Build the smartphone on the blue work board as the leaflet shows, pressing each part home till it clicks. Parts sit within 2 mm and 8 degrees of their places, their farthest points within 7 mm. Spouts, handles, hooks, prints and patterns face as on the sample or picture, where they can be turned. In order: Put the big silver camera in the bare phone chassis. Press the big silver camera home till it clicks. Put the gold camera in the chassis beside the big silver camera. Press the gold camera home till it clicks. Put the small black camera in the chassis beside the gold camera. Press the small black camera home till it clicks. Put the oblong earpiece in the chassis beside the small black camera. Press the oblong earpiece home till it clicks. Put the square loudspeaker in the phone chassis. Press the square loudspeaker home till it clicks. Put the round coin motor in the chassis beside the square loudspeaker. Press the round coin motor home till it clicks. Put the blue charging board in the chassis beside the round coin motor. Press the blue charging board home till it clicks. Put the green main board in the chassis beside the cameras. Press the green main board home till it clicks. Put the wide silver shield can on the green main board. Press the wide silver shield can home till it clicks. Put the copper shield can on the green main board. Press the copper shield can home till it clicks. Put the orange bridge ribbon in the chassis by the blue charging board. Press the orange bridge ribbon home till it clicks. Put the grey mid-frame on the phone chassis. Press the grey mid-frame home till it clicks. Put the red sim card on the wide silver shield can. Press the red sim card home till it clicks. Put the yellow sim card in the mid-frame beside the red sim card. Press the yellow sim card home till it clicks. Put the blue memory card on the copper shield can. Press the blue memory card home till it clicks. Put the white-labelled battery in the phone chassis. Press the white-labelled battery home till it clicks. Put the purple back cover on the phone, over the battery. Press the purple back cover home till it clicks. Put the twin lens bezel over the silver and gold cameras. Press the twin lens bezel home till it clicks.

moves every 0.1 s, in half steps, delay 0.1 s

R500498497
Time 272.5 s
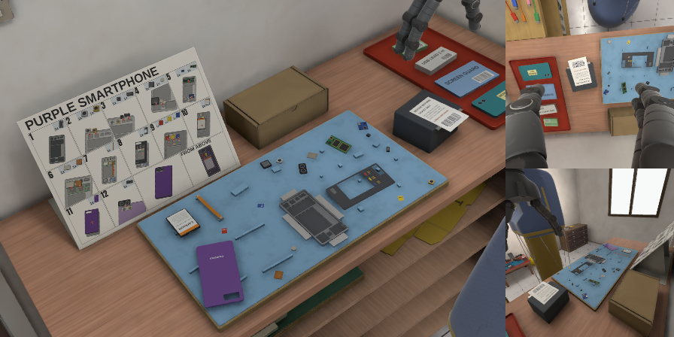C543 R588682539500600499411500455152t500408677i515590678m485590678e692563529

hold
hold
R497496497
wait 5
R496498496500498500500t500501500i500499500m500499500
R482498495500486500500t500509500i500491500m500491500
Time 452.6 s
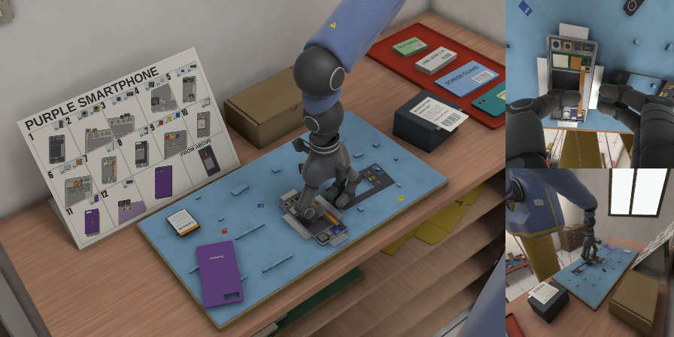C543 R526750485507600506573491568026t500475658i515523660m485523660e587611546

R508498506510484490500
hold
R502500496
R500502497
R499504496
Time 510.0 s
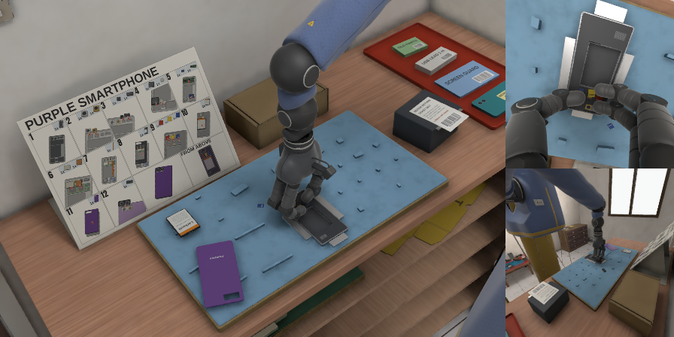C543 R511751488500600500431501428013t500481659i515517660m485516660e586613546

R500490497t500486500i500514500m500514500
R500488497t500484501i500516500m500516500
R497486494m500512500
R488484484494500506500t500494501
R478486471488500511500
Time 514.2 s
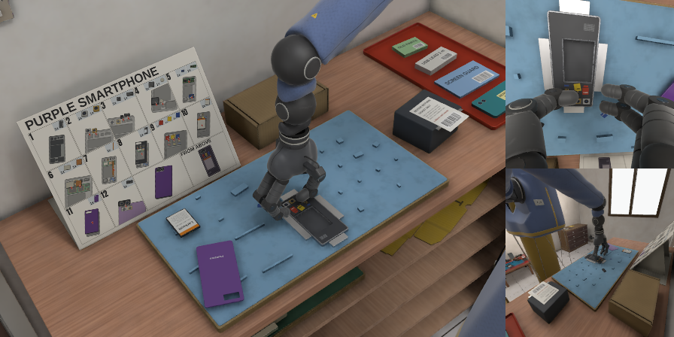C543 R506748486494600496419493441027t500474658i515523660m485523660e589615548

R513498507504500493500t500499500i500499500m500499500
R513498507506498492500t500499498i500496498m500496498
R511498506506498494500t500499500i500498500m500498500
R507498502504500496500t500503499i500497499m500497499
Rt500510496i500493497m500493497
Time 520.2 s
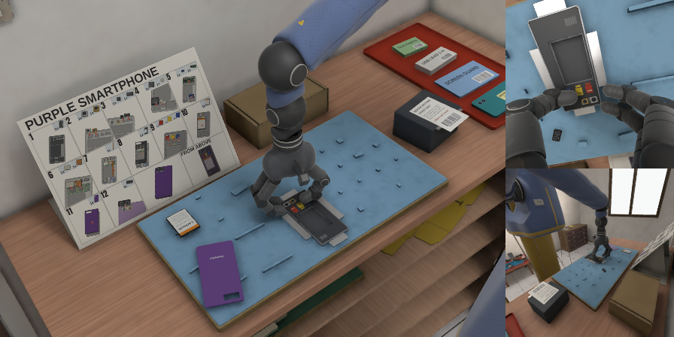C543 R505751488501600500403501474038t500469659i515529660m485529660e584619545

R490498493500510500500
R497500497
hold
R500500497
R499504496
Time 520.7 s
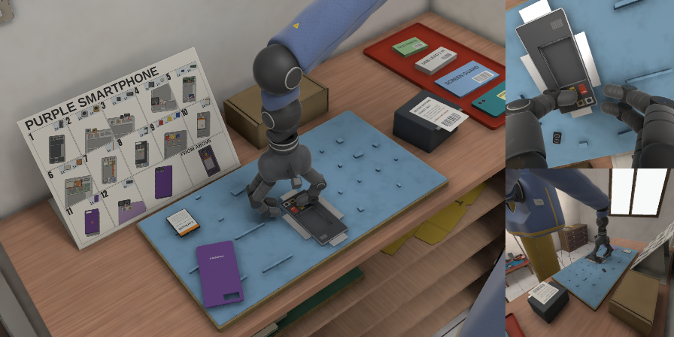C543 R504751488501600500402501478038t500469659i515530660m485529660e583620545

R500506497
R501508499
R503514497
R503522497
R503530497e497518500
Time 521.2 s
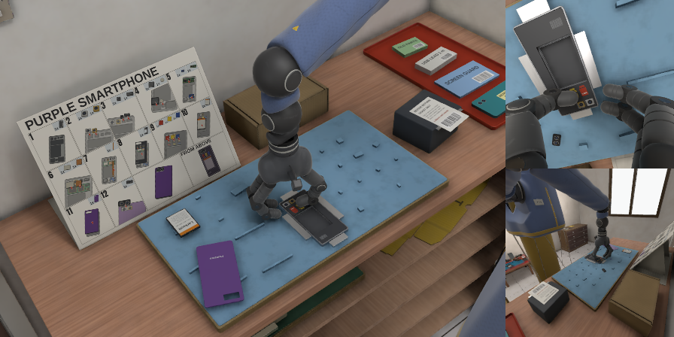C543 R504753488502600500402502478036t500471655i515530660m485529660e582621545

R500528497t500498504
Rt500497506
R497508497t500497507
R496490496t500497508
R497480497t500497508
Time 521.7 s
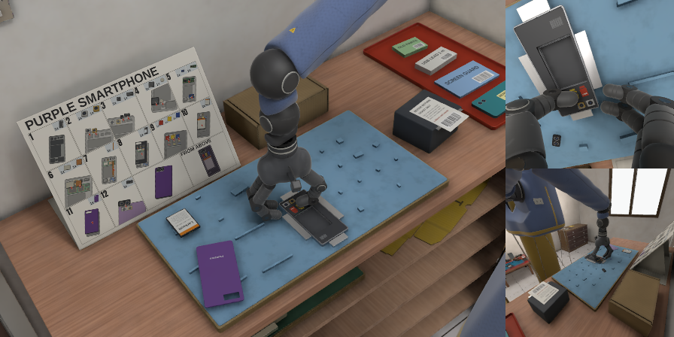C543 R504752487502600500402502478037t500470658i515529660m485529660e581620544

R500478497
R503482497t500499502
Rt500501498
Rt500502496
hold
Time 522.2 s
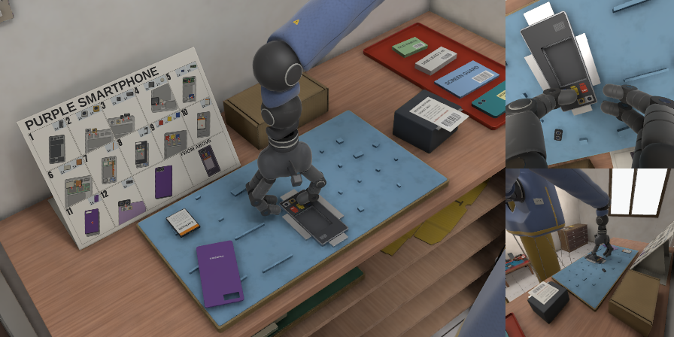C543 R504749488501600500402501478038t500469660i515529660m485529660e583618545

R497496497500498500500t500505498i500496500m500496500
R492488500500488500500t500512500i500488500m500488500
R483480502500472500500t500504498i500496498m500496498
R473482506500450500500t500499500i500498500m500498500
R463486510500432500500t500501500i500495500m500496500e478474485
R457492513501424501500t500502501i500496501m500496501e469474479
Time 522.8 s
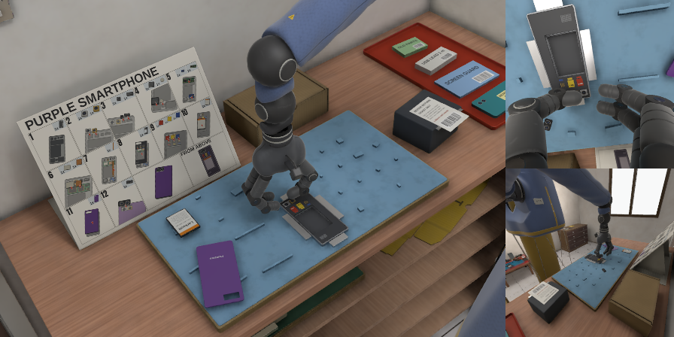C543 R499746489501600500413500451026t500474658i515523660m485523660e579613543

R457498513501424501500t500504500i500495500m500495500e469478479
R460506513500428500500t500505500e469486479
R464510512500436500500t500506497i500495498m500495498
R474512508501456501500t500502500i500499500m500499500
R487512501501476501500t500503498i500497499m500497499
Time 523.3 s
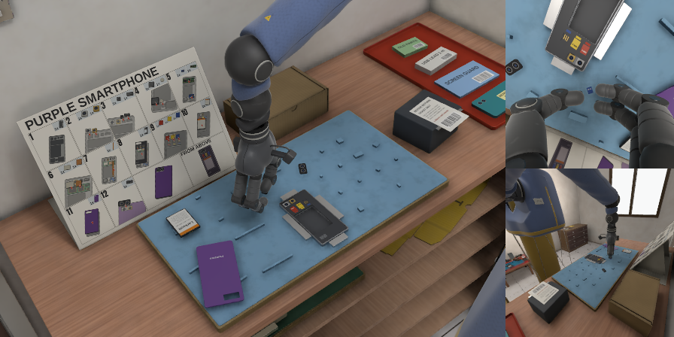C543 R488748493500600500462500408012t500482658i515516659m485516659e572609537

R496508498500490500500t500499501i500502501m500501501
hold
Ri500502501m500502501
hold
hold
R500506497
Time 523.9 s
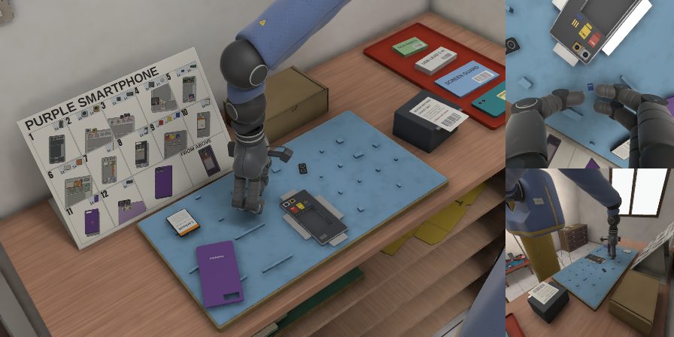C543 R487749493500600500469500405014t500481658i515517660m485517660e571610537

R500516497
R500518497
R499514499
R499510499
R500506497
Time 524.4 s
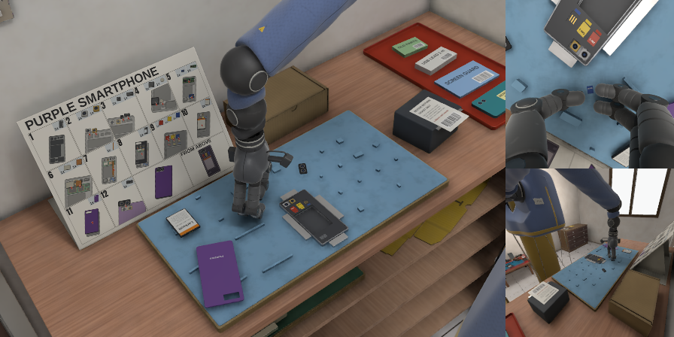C543 R487754493500600500469500405014t500481658i515517660m485517660e570613537

hold
hold
Rt500505500i500496500m500496500
hold
Rt500505500i500496500m500496500
Rt500504501i500496501m500496501
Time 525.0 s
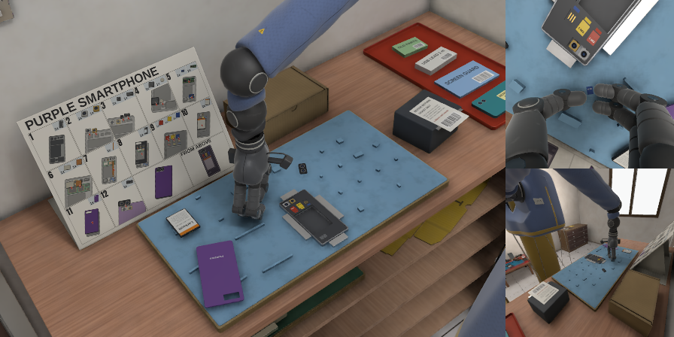C543 R487754493500600500469500405006t500485658i515514659m485514659e570613537

Ri500496501m500496501
Rt500498501i500501501m500496501
Rt500499500i500499500m500498500
Rt500502499i500498499m500500499
Rt500503499m500500499
Ri500498499
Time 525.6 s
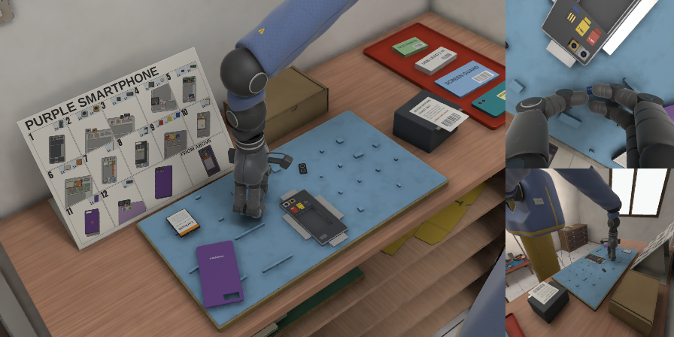C543 R487754493500600500469500405002t500487658i515513660m485509659e570613537

hold
Ri500497499
Rt500502499
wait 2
R501496499
R501488499
R500478497
R500472497501496501500
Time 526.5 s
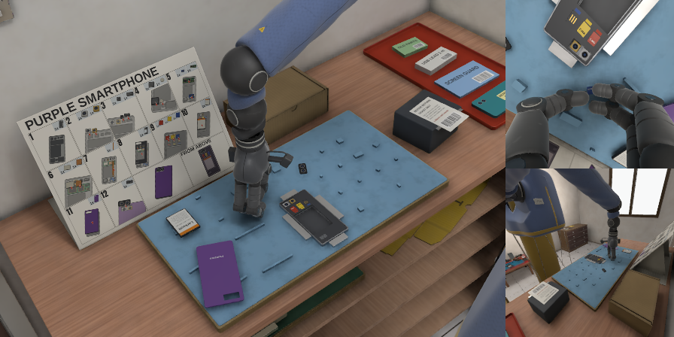C543 R487752493500600500469500405001t500487658i515513660m485509659e571612537

R510470496501478501500
R519472493500456500500
R527478494500434500500e510464499
R534486492500420500500e513458499
R536488491500414500500e513462499
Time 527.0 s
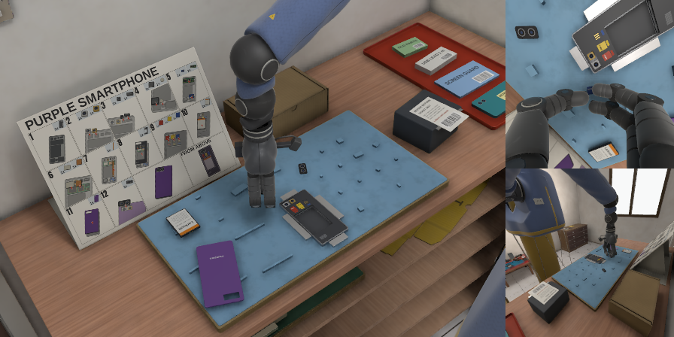C543 R492746493499600500508500400001t500487658i515513660m485509659e574605538

R537492492499412499500e514466500
R537494492499412499500e513468499
R537496492500412500500e511470497
R536498494500414500500e511472497
R536498491500414500500e510470496
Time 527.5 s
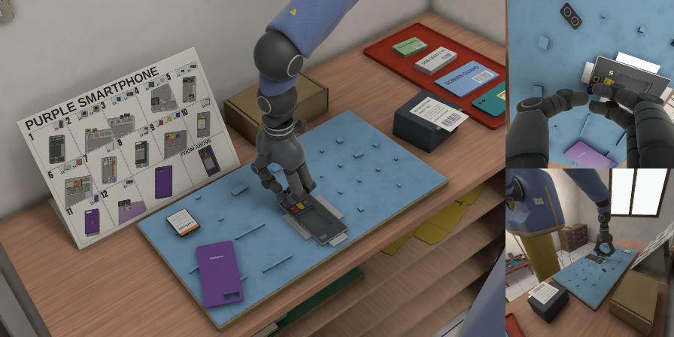C543 R502745491499600499580500441001t500487658i515513660m485509659e577593537

R536500491500412500500
R536502494501414499500
R534506492501418499500e526528525
R531508492500426500500e539558541
R524514496500446500500e525538526
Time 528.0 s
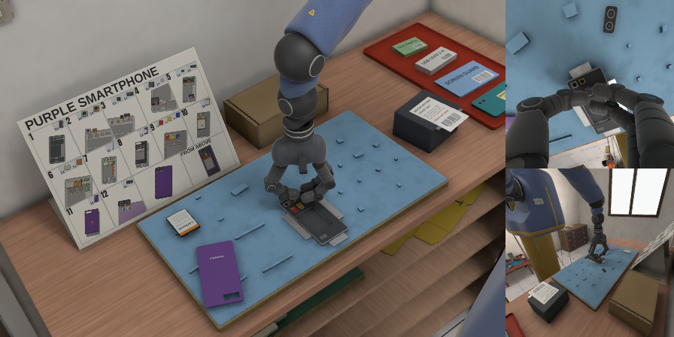C543 R513747490500600499597501524001t500487658i515513660m485509659e584593540

R513512496500466500500
R506506494501482499500
hold
hold
hold
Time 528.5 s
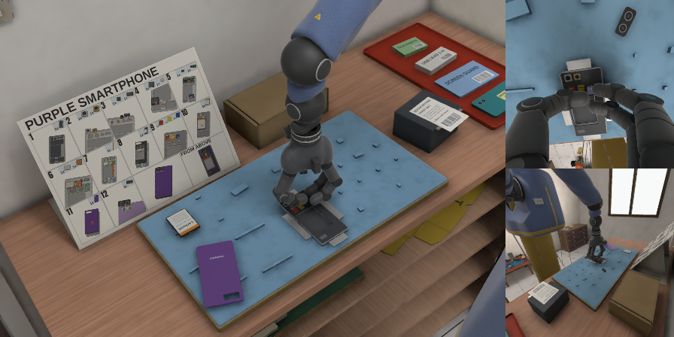C543 R515748489500600499592500540001t500487658i515513660m485509659e583594541

hold
hold
R497506497
R497512497
R500510497
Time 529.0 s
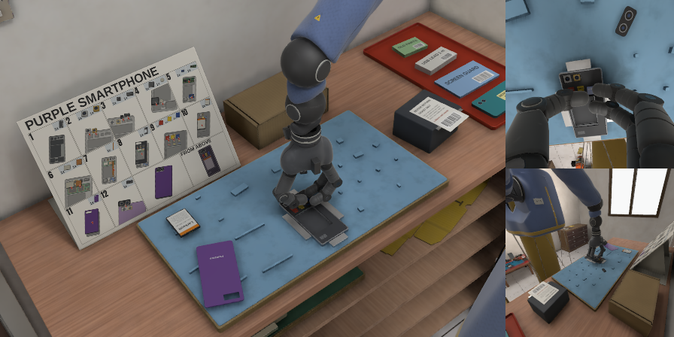C543 R514750489500600499592500540001t500487658i515513660m485509659e583595541

R500504497
R500502497
hold
hold
hold
Rt500501500i500498499
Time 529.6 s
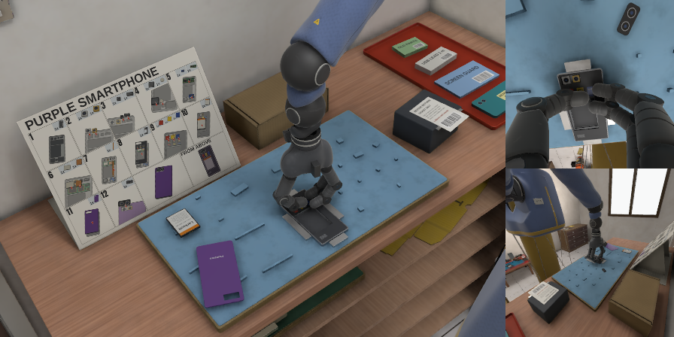C543 R515751489500600499592500540001t500487658i515513660m485509659e583596541

Rt500499500i500499500
Rt500498500i500502500m500502500
Rt500497500i500503500m500503500
Rt500495500i500505500m500506500
Ri500503500m500506501
